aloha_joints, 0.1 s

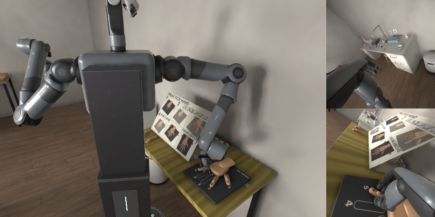R joints 2 89 -118 120 108 69 -31, -5 -399 31, -1 1 -100, 100 -8 -1, 20, tips 16 28 123, 25 65 125, 6 65 124, -13 40 66. L joints -6 42 46 140 63 -110 9, 374 450 440, 0 0 -100, -100 0 0, 96, tips 17 13 122, 29 -106 123, 6 -107 125, -18 -107 121. Torso joints 808. Base. Camera -716 -105 716, 91 -9 -42, -10 -99 0
[-0.098, 0.735, 0.799, 2.438, 1.100, -1.919, 0.163, 1.00, 0.017, 0.013, 0.122, 0.029, -0.106, 0.123, 0.006, -0.107, 0.125, -0.018, -0.107, 0.121, 0.032, 1.546, -2.064, 2.103, 1.883, 1.208, -0.544, 0.21, 0.016, 0.028, 0.123, 0.025, 0.065, 0.125, 0.006, 0.065, 0.124, -0.013, 0.040, 0.066, 0.808, 0.000, 0.000, 0.000]

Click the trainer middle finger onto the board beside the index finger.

[-0.098, 0.734, 0.799, 2.438, 1.100, -1.919, 0.163, 1.00, 0.017, 0.013, 0.122, 0.029, -0.106, 0.123, 0.006, -0.107, 0.125, -0.018, -0.107, 0.121, 0.032, 1.554, -2.065, 2.111, 1.880, 1.208, -0.545, 0.23, 0.017, 0.025, 0.123, 0.025, 0.068, 0.125, 0.006, 0.068, 0.124, -0.013, 0.040, 0.067, 0.808, 0.000, 0.000, 0.000]
